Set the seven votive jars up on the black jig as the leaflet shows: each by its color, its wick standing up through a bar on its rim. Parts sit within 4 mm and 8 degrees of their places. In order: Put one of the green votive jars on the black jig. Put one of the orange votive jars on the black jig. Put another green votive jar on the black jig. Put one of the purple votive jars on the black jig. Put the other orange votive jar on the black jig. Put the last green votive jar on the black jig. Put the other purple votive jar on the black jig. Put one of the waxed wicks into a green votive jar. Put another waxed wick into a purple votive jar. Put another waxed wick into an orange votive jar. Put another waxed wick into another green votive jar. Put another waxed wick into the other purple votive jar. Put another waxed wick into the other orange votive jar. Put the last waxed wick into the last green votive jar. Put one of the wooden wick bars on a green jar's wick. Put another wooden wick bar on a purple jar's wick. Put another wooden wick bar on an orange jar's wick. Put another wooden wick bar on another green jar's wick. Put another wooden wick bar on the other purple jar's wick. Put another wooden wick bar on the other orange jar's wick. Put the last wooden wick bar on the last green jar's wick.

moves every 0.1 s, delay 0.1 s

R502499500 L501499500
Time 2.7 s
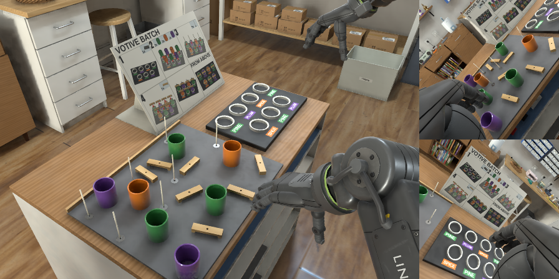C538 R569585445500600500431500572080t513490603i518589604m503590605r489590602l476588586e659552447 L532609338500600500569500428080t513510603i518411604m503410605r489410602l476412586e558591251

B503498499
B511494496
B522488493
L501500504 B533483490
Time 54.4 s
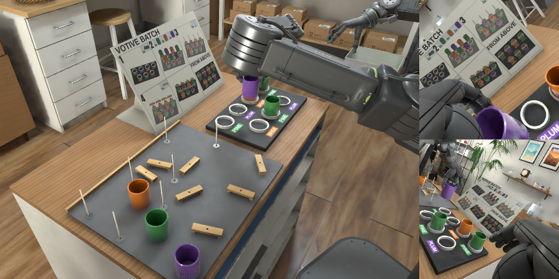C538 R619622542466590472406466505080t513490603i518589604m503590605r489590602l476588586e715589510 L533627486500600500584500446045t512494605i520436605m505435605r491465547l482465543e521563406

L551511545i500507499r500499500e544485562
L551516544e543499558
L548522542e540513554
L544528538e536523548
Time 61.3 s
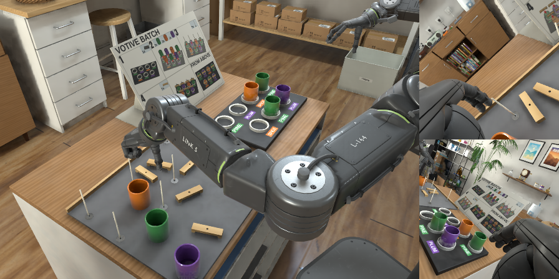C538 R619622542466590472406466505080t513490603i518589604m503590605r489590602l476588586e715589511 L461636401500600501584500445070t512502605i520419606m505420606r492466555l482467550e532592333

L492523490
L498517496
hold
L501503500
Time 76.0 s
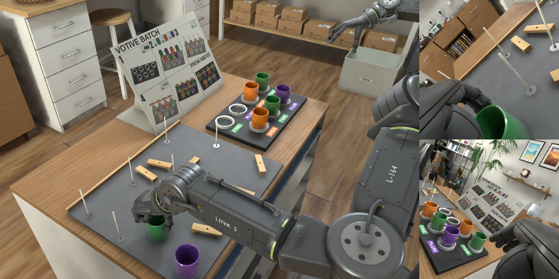C538 R619622542466590472406466505080t513490603i518589604m503590605r489590602l476588586e714589511 L470655373499600500584501446046t513493605i520435605m505435605r492466554l482467549e552605319

L501487500r500500498
L501478499m500508498r500500498l500500498
L501467501r500500498l500500498
L502456503e498496500
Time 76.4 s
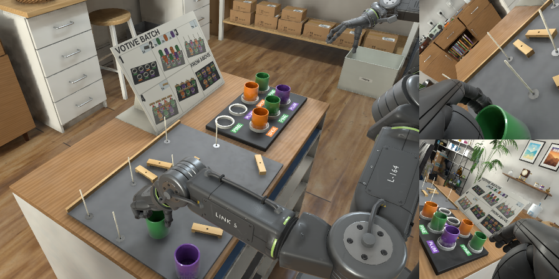C538 R619622542466590472406466505080t513490603i518589604m503590605r489590602l476588586e714589511 L470650373499600500584501446045t513493605i521435605m506436605r492466551l482466546e552604318

L505450511r500500498l500500498e494494502
L509450520e491494504
L514454533e486491507
L518462544t500483498r500499498l500499499e481488510
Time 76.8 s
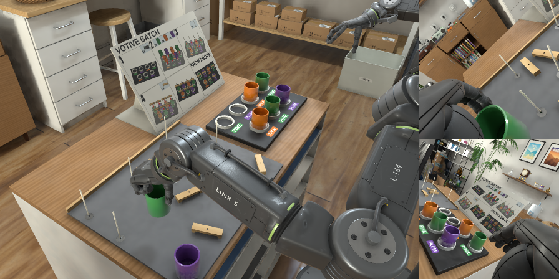C538 R619622542466590472406466505080t513490603i518589604m503590605r489590602l476588586e714589511 L472634377499600500584501446045t513494605i521436605m506436605r492466549l482466544e550602319

L521470553e477488514
L523478558
L524484561
L525490562
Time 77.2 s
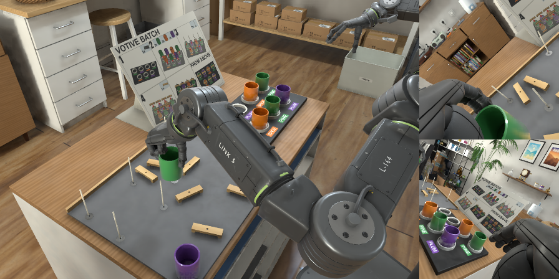C538 R619622542466590472406466505080t513490603i518589604m503590605r489590602l476588586e714589511 L479624395499600500584501446045t512493604i521435605m506436605r492465547l482465543e544598323

L525493562
L525496562
L525498562
L526500563t502484499r500499499
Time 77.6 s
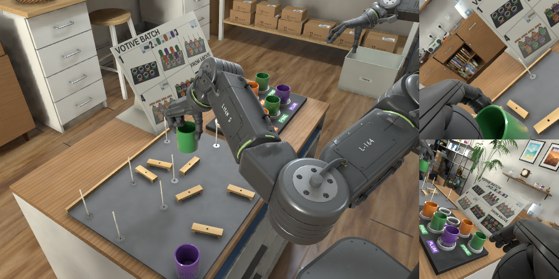C538 R619622542466590472406466505080t513490603i518589604m503590605r489590602l476588586e714589511 L487622416499600500584500446045t512493604i521435605m506436605r492465547l482465543e533591331

L526501563
L526503563
L525505562
L525507562e477478561
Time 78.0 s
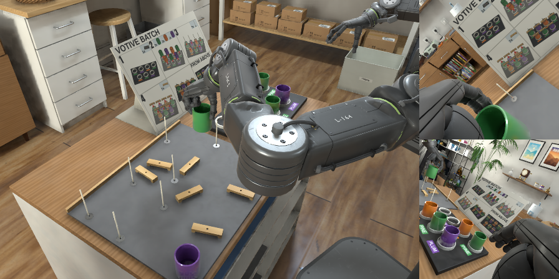C538 R619622542466590472406466505080t513490603i518589604m503590605r489590602l476588586e715589511 L495623438499600500584500446045t513493605i521435605m506436605r492464547l482465543e523583346

L524509561e482478563
L524511561e486481566
L524515559
L524520558
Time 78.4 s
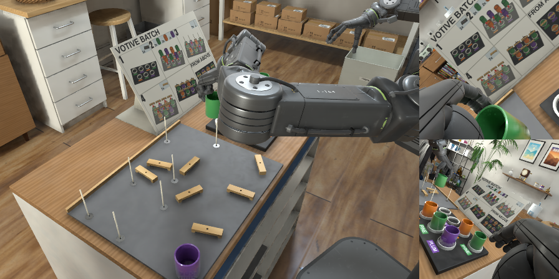C538 R619622542466590472406466505080t513490603i518589604m503590605r489590602l476588586e715589510 L503627459499600500584500446045t513494605i521435605m506436605r492464547l482465543e516576367

L521527553
L518534546
L514536535
L509534522
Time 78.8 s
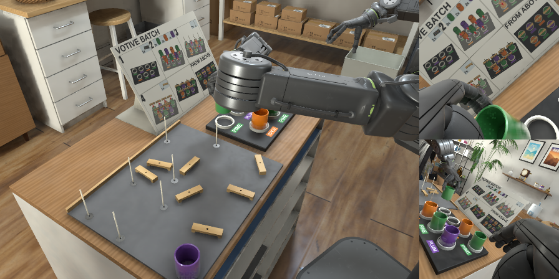C538 R619622542466590472406466505080t513490603i518589604m503590605r489590602l476588586e715589510 L511637477500600499584500446045t513494605i521435605m506436605r492464547l482465543e515576388

L505528511e502510519
L502520504
L500512500
L500505499500500500500
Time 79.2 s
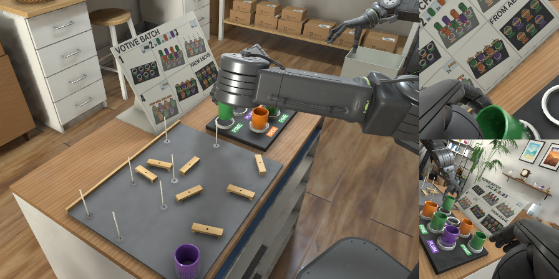C538 R619622542466590472406466505080t513490603i518589604m503590605r489590602l476588586e715589510 L513646481499600500584500446045t513494605i521435605m506436605r492464547l482465543e515580397

hold
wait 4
L499499498
hold
hold
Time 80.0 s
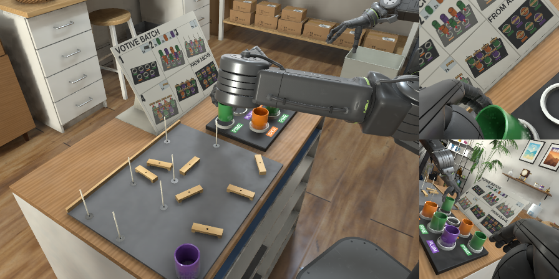C538 R619622542466590472406466505080t513490603i518589604m503590605r489590602l476588586e715589510 L512647481499600500584500446045t513494605i521435605m506436605r492464547l482465543e515580397

hold
hold
L500503499
L499507499
L499511499
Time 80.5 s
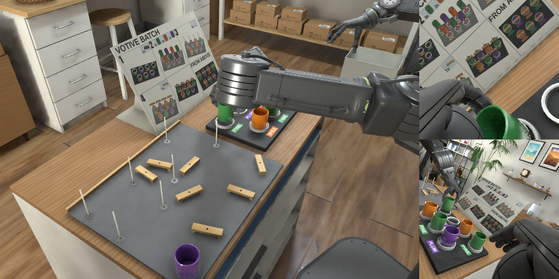C538 R619622542466590472406466505080t513490603i518589604m503590605r489590602l476588586e715589510 L512647481499600500584500446045t513494605i521435605m506436605r492464547l482465543e515580397

L500513499
L500511499
L501508499
hold
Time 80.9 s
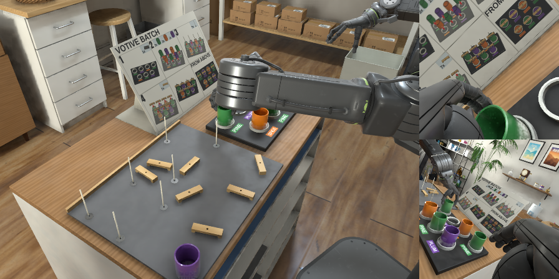C538 R619622542466590472406466505080t513490603i518589604m503590605r489590602l476588586e715589510 L512651481500600500584500446045t513494605i521435605m506436605r492464547l482465543e515582398

hold
hold
hold
L500500499500500499500t500492500i499504500m500503500
L500501499t500501500i500501500m500501500
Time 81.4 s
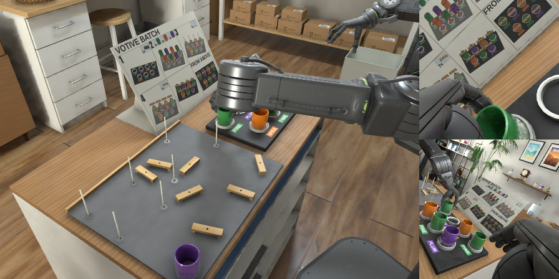C538 R619622542466590472406466505080t513490603i518589604m503590605r489590602l476588586e715589510 L512652481499600500584500446045t513494605i521435605m506436605r492464547l482465543e515583398

Li500499500m500499500
Lt500501500i500498500m500498500
Lt500501500i500497500m500497500
L500499499t500502500i500497500m500497500
L500494499t500507500i500489500m500489500r500500502l500500501
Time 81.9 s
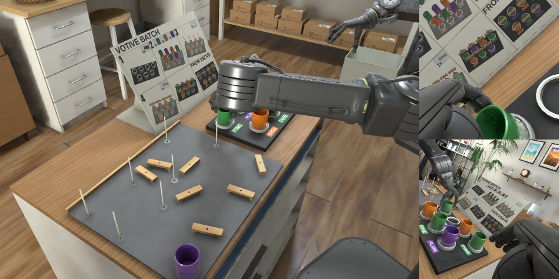C538 R619622542466590472406466505080t513490603i518589604m503590605r489590602l476588586e715589510 L512653481500600500584500446050t513496605i520433606m506433605r492464547l482465543e515583398

L500487499t500509500i500487500m500487500r500501503l500501504
L500477498t500505500r500502506
L500470496t500499500r500500504l500501502
L498471486t500498500r500500502l500500501e498486482
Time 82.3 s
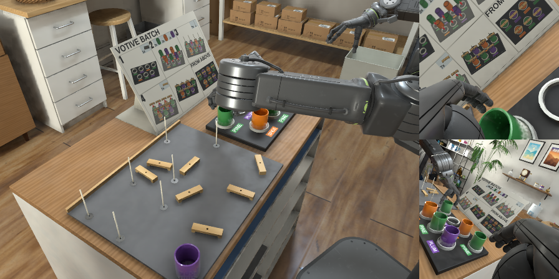C538 R619622542466590472406466505080t513490603i518589604m503590605r489590602l476588586e715589510 L512649481500600500584500446071t513504605i521420606m506421605r492465550l482466546e515582397

L496478473i499500500r500500502l500500501e497489471
L492485455e497493455
L490489442r500501503l501501503
L488492432
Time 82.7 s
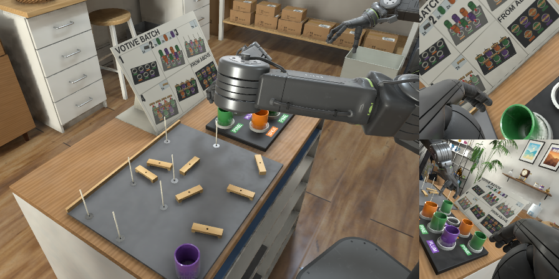C538 R619622542466590471406466505080t513490603i518589604m503590605r489590602l476588586e715589510 L511641474500600500584500445070t513502605i520419606m506420605r492466554l481467548e514578388

L489494429
L488496428
L489498428
L488498428
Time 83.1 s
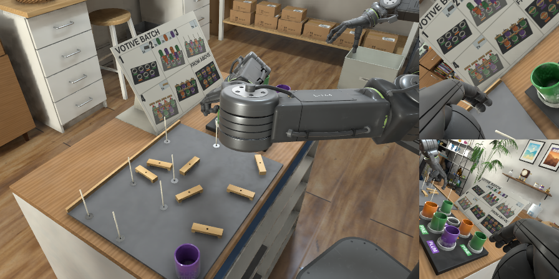C538 R619622542466590471406466505080t513490603i518589604m503590605r489590602l476588586e715589510 L506639451500600501584500445070t513502605i520419606m506420605r492466556l482468550e516581363

L489499428
L488499427
L488500427e550525437
L488500427e555527443
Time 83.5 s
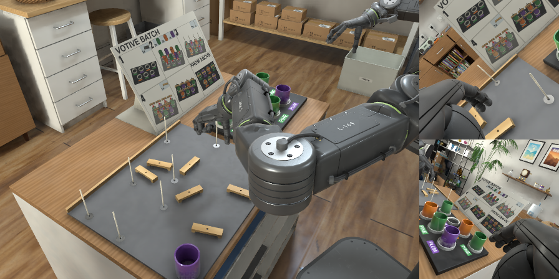C538 R619622542466590471406466505080t513490603i518589604m503590605r489590602l476588586e715589510 L502638427500600501584500445070t513502605i520419606m506420605r492466556l482468550e528588338

L489500428
L489501428
L489502429
L488502428e553510472
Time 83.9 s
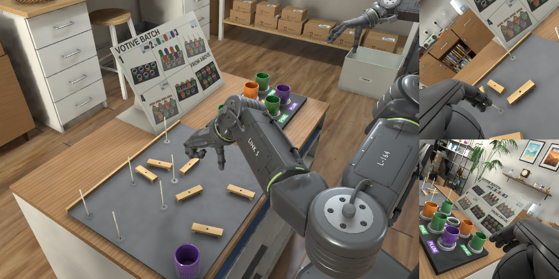C538 R619622542466590472406466505080t513490603i518589604m503590605r489590602l476588586e714589511 L498638403500600500584500445070t513502605i520419606m506420605r492466556l482468550e547596320

L488502428e549508478
L488503428e544506483
L489505429e539505487
L489506431
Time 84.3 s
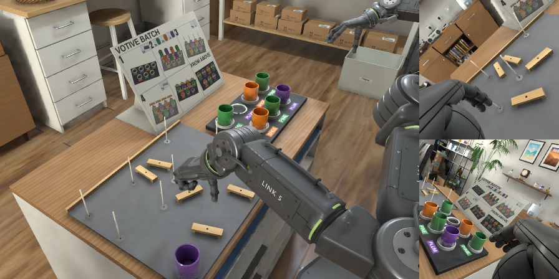C538 R619622542466590472406466505080t513490603i518589604m503590605r489590602l476588586e714589511 L493639379500600500584500445070t513502605i520419606m506420605r492466556l482468550e564599311

L490508435
L492510445
L494511458
L496511473
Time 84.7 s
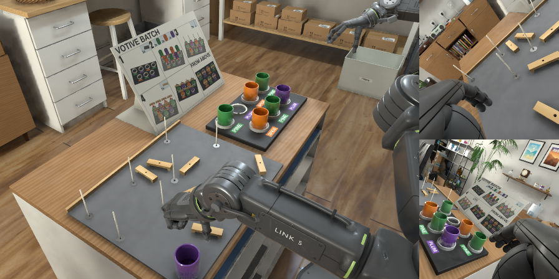C538 R619622542466590472406466505080t513490603i518589604m503590605r489590602l476588586e714589511 L489642357501600500584500445070t513502605i520419606m506420605r492466556l482468550e574600309

L498510484
L500507493
hold
hold
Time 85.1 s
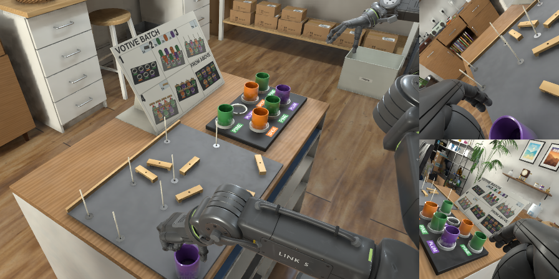C538 R619622542466590472406466505080t513490603i518589604m503590605r489590602l476588586e714589511 L488646350501600500584500446070t513502605i520419606m506420605r492466556l482468550e575601308

hold
hold
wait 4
L501505500t500495500i500504500m500505500e501506501
L501511500
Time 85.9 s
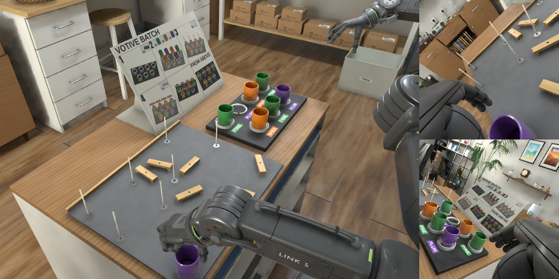C538 R619622542466590472406466505080t513490603i518589604m503590605r489590602l476588586e714589511 L488646350500600500584500446070t513502605i520420606m506420605r492466556l482468550e575601308

L501518500t500496500m500505500
L501521500t500496500i500503500m500505500
L501519499500501501500t500496500i500503500m500505500
L501513500t500496500i500503500m500505500
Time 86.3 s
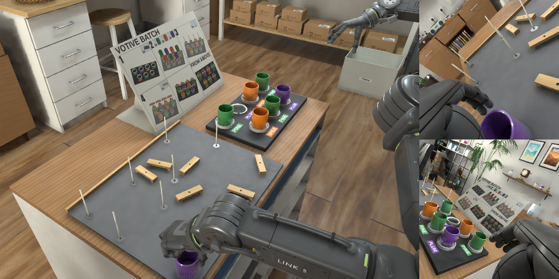C538 R619622542466590472406466505080t513490603i518589604m503590605r489590602l476588586e714589511 L488652350500600500584500446058t513496605i520424606m506427605r492466556l482468550e575603309

L501507500t500496500i500503500m500505500
Lt500496500i500503500m500505500
Lt500501500i500504500m500505500
Lm500501500
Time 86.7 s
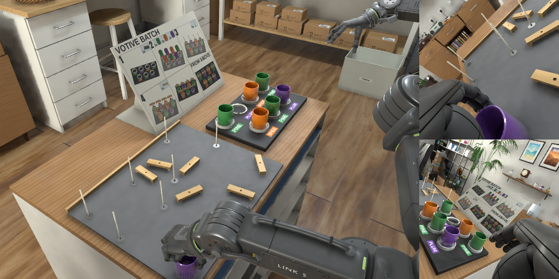C538 R619622542466590472406466505080t513490603i518589604m503590605r489590602l476588586e714589511 L488654350499600500583500445050t513493605i520429606m506432606r492466556l482468550e576604309

L501500499i500504500
Li500504500m500499500
Li500505500
Li500505500
Lt500497500i500501500m500502500
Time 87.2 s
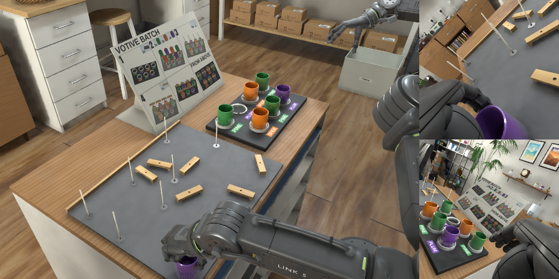C538 R619622542466590472406466505080t513490603i518589604m503590605r489590602l476588586e714589511 L488655350500600500583500445049t513495605i520433606m506432606r492466556l482468550e576604309

Lt500490500i500503499m500505499r500500498l500499499
L501498500t501484499i500506499m500507498l500500498
L501494500i499507499m500507498r500500497
L500486500t501484498i499509499m499508498l501500498
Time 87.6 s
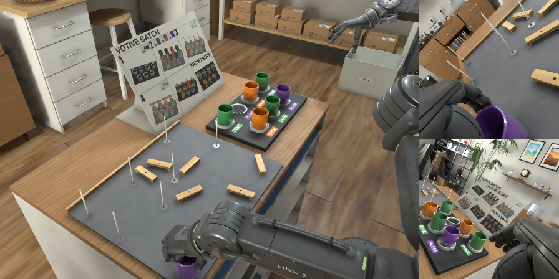C538 R619622542466590472406466505080t513490603i518589604m503590605r489590602l476588586e714589511 L488655350500600500583500445046t513493605i520434605m506434605r492466554l482467549e576604309

L500476500m499509498r500500498l501500498
L501468504r500500498e498493499
L503463511r500500498l500500498
L505463525
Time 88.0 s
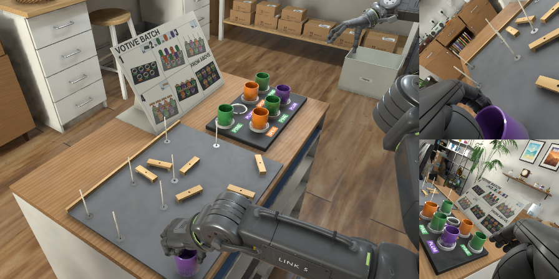C538 R619622542466590472406466505080t513490603i518589604m503590605r489590602l476588586e714589511 L488648350500600500583500445045t513493604i520435605m505435605r492467552l483467547e576602308

L508465541m500507499r499500498l500500498
L510470554e480491503
L512476561e475493505
L513481565t500484499m500508498r500499498l500499499e468495509
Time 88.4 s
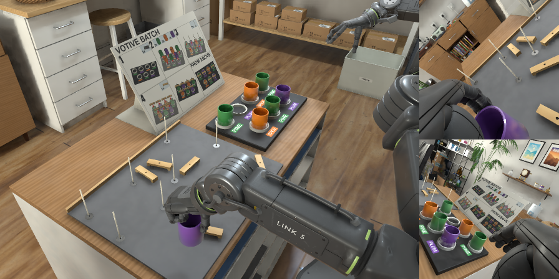C538 R619622542466590472406466505080t513490603i518589604m503590605r489590602l476588586e714589511 L490636362499600499583500445045t513493604i520435605m505434605r492467549l482467545e572598309

L514485567
L515488568501500500500
L515490568
L515491568
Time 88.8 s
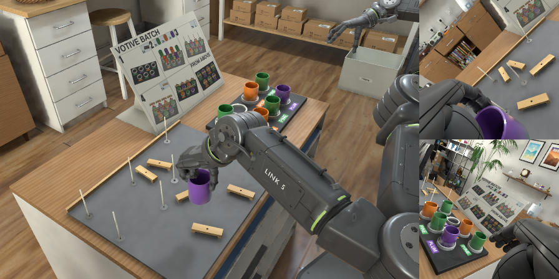C538 R619622542466590472406466505080t513490603i518589604m503590605r489590602l476588586e714589511 L495631384499600499584500445045t513493605i520435605m505435605r492466548l482466544e560596312

L515493568e447490532
L516494568
L517495568
L517495568
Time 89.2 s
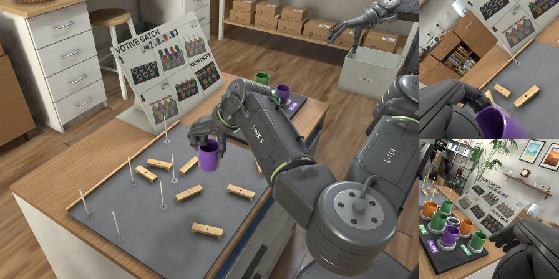C538 R619622542466590472406466505080t513490603i518589604m503590605r489590602l476588586e714589511 L500629408500600500584500445045t513493605i520435605m505435605r492466548l482466544e542592323

L517496568
L517496568
L518497567
L518497567e468481571
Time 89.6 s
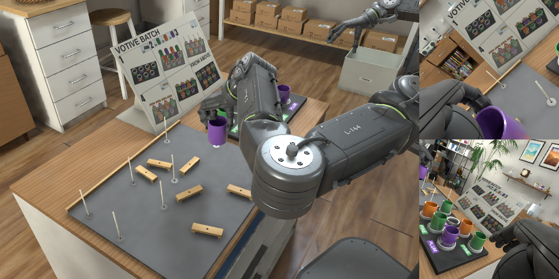C538 R619622542466590472406466505080t513490603i518589604m503590605r489590602l476588586e714589511 L505628431500600500584500445045t513493605i520435605m505435605r492466548l482466544e525586342

L519498567
L519499568501500500500e481477575
L520500567e489472576
L519502567e497466576
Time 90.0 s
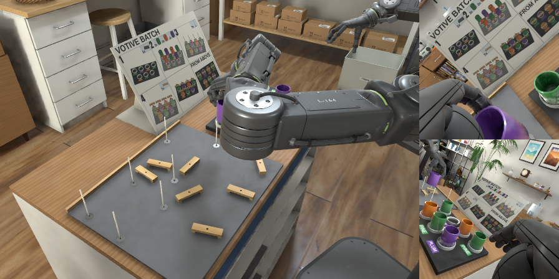C538 R619622542466590472406466505080t513490603i518589604m503590605r489590602l476588586e715589510 L512627454500600500584500445045t513493605i520435605m505435605r492466548l482466544e516580366

L519504566e505465576
L518507565e511475576
L518512564e514488572
L518520560e516501567
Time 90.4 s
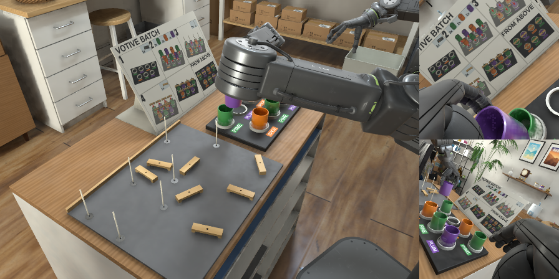C538 R619622542466590472406466505080t513490603i518589604m503590605r489590602l476588586e715589510 L518629477500600499584499445045t513493605i520435605m505435605r492466548l482466544e516569392

L516528554e516514560
L513532542e515519549
L508533528e511520534
L504528514
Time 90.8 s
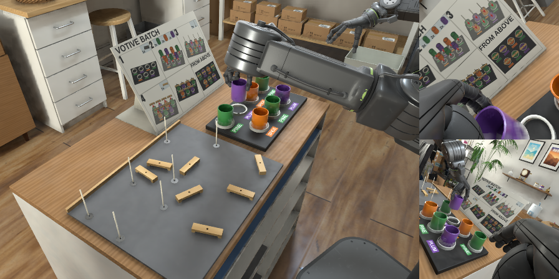C538 R619622542466590472406466505080t513490603i518589604m503590605r489590602l476588586e715589510 L524638496500600499584499445045t513493605i520435605m505435605r492466548l482466544e522571413

L501521505
L500513500
hold
hold
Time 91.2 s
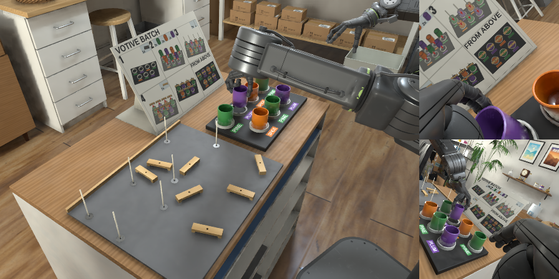C538 R619622542466590472406466505080t513490603i518589604m503590605r489590602l476588586e715589510 L525646500500600500584500445045t513493605i520435605m505435605r492466548l482466544e523576418

hold
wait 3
L499499498
hold
hold
